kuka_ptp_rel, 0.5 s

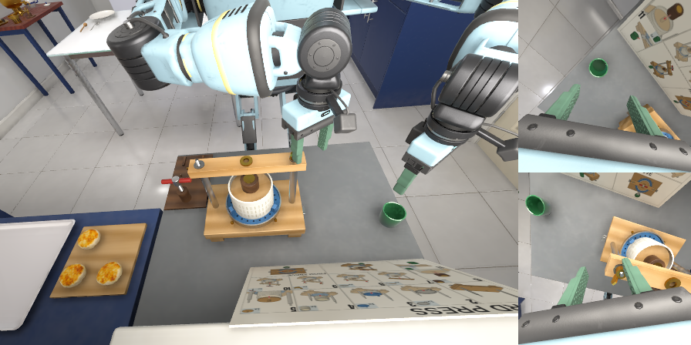R joints 108 4 -82 79 -95 97 47, 494 40 987, 0 0 -100, 46 -89 0, 56. L joints 111 42 -95 89 -91 84 -101, 549 249 933, 0 0 -100, 53 -85 0, 78. Torso joints 445. Base. Camera 829 -61 1340, -63 -2 -77, 7 99 -8

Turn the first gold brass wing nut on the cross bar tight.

R: PTP_REL {A1 -0.84, A2 4.10, A3 0.17, A4 10.13, A5 0.45, A6 0.59, A7 5.96}
R: GRIP(56.5)
L: PTP_REL {A1 -0.01, A2 0.10, A3 0.01, A4 0.05, A5 0.00, A6 -0.03, A7 -0.05}
